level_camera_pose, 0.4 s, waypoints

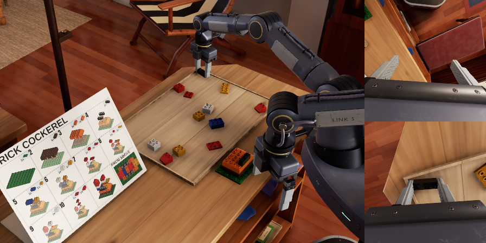R 93 1059 1611, 0 100 0, 65 0 -76, 47. L 215 816 751, 0 100 0, 38 0 -92, 110. Base. Camera 1084, 1 64 77, 100 -1 0
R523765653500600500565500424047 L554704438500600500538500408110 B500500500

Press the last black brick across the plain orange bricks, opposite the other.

R523763652500600500564500423037
